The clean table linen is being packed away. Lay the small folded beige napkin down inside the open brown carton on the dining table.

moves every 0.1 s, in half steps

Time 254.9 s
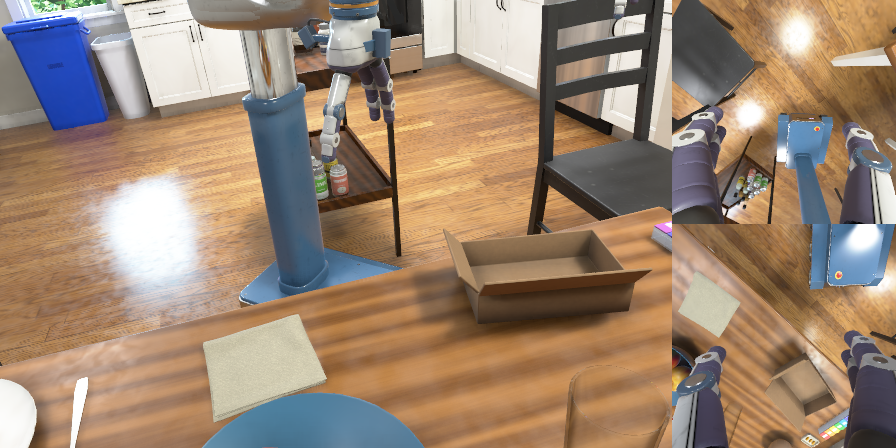C530 R497561414493600502552502586126t500425646i512574647m488574647e421484436 L637553527500600500448500415126t500575645i512426647m488426647e570459568

R475496508502500501500t500501500i500499500m500499500 L495498503
R470498493505496503500t500512500i500488500m500488500
R458518479506488507500
R450530461506480509500t500511499i500489499m500489499
R442534446508474508500t500507499i500490499m500490499
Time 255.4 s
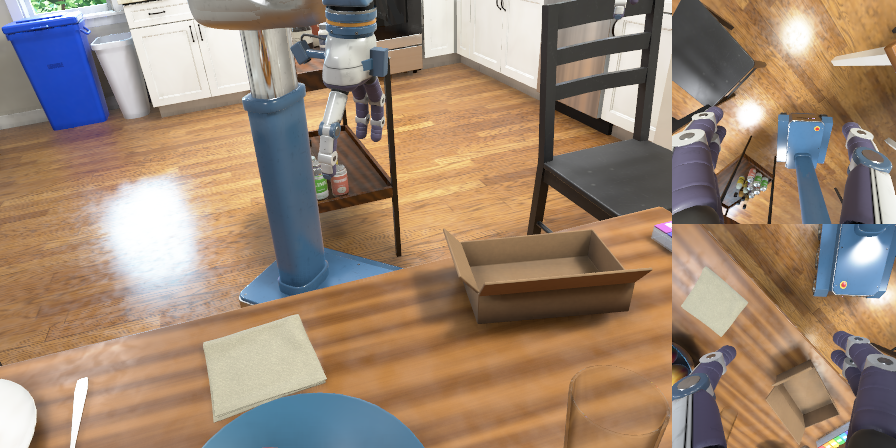C530 R493565407489599505542501591105t500438646i512560647m488560647e424481435 L638553527500600500448500415126t500575645i512426647m488426647e570459568

R438534439508468506500t500506500i500489500m500489500
R436528437507466504500t500506500i500488500m500488500
R434524440507466503500t500506500i500495500m500495500
R435524441506466501500t500507500i500495500m500495500
R431524444504466501500t500508500
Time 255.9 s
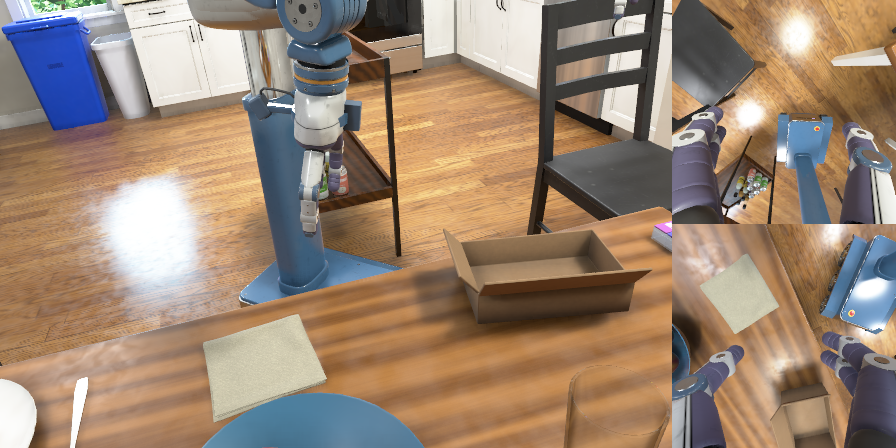C530 R482575389485599507514495599085t500447646i512549647m488549647e429482433 L637552527500600500448500415126t500575645i512426647m488426647e570459568

R430526447504466501500t500502501i500493500m500493500
R427530452504464501500t500502500i500499500m500499500
R424536456504464499500i500498500m500498500
R423544463501464498500t500511499i500494500m500494500
R428548472501466498500t500502500i500501500m500501500
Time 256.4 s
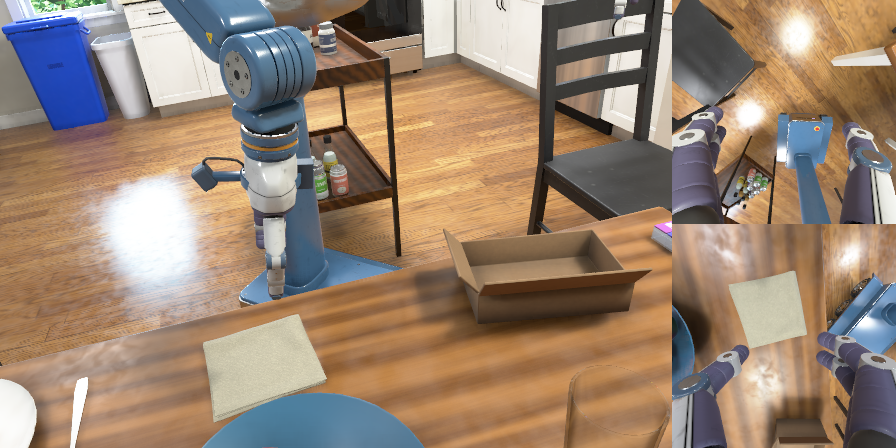C530 R468585376484598506485491599076t500452646i512545647m488545647e432486431 L638553527500600500448500415126t500575645i512426647m488426647e570459568

R436544482501472498500
R449534492500478498500
R465516500498486499500
R477500507
Ri500501500m500501500
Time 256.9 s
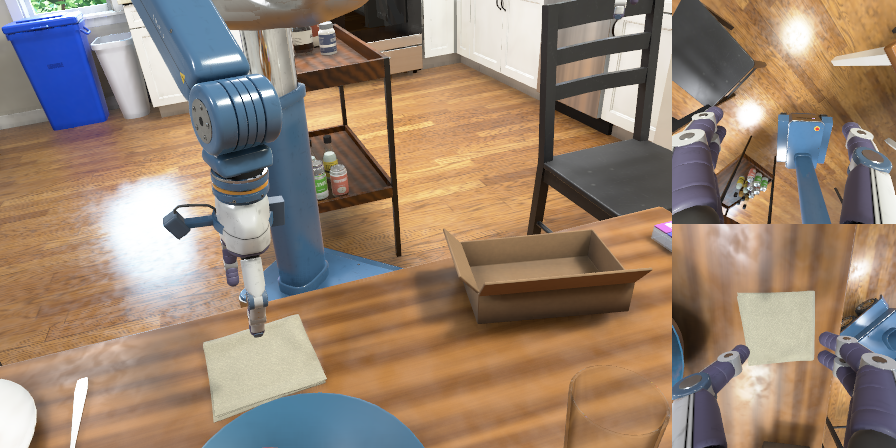C530 R459594371485599504468492594077t500452646i512546647m488546647e433490430 L637552527500600500448500415126t500575645i512426647m488426647e570459568

hold
hold
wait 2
R487488515
hold
hold
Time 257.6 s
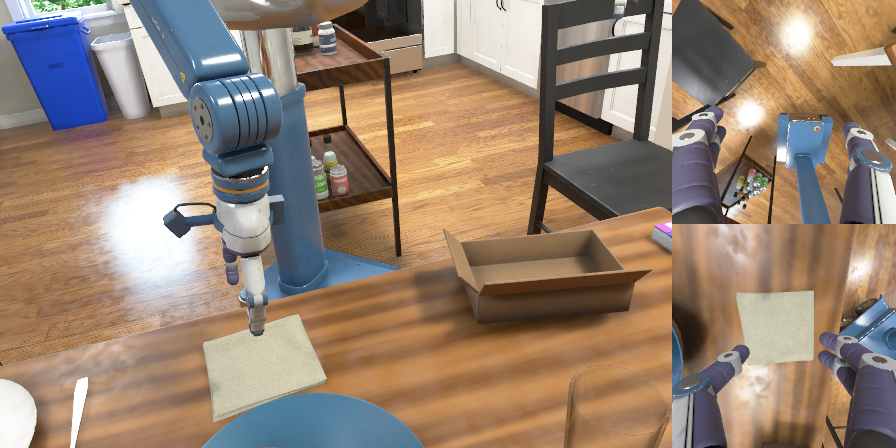C530 R459594371485599504468492595077t500452646i512547647m488547647e432490430 L637552527500600500448500415126t500575645i512426647m488426647e570459568

hold
R489494513 L495504503
R489508513e549506490 L495516503e525570484
R486524511e549526490 L495534503e525588484
R486540511e551538490 L497548503e525600484
R488542511e557536489 L496550501e527600483
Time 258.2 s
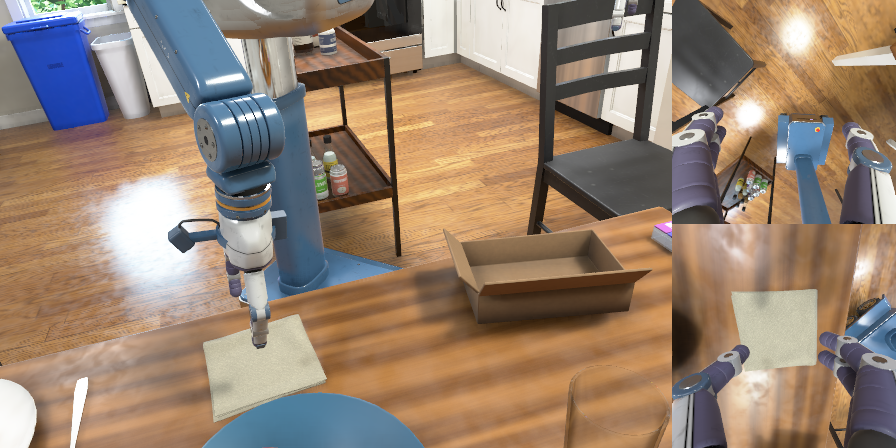C530 R459599371485599504469492595077t500452646i512547647m488547647e433496430 L637558527500600500448500415126t500575645i512426647m488426647e571465568

R490538511500500500500e555534489 L497548503e525596484
R490526511e545532491 L495536503e523592486
R488514511e537526493 L495522505e522582487
L495506503
hold
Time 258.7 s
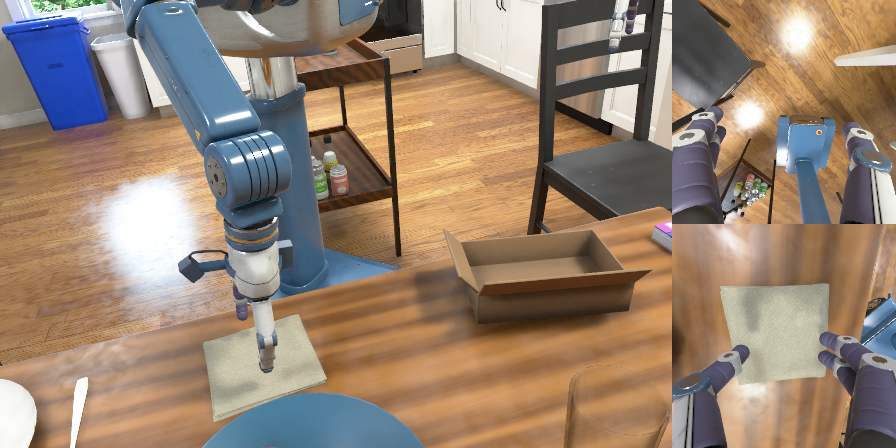C530 R459609371485599504468492594077t500452646i512547647m488547647e432506430 L637568527500600500448500415126t500575645i512426647m488426647e570474568

R489488513
hold
hold
R488498511500500498500
R488510509497500495500
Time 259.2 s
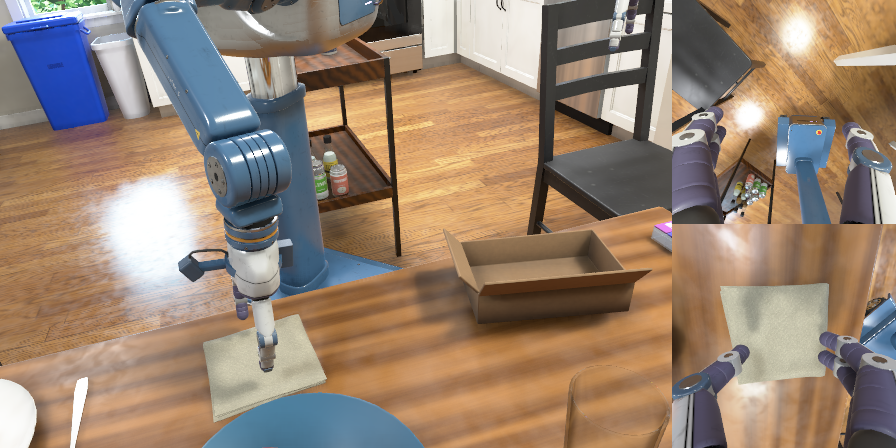C530 R459609371485599504468492594077t500452646i512547647m488547647e432505430 L638567527500600500448500415126t500575645i512426647m488426647e571474568

R486520510495500495500
R486524510495500495500
R488520509495500495500
R490512509495500495500
R490504511
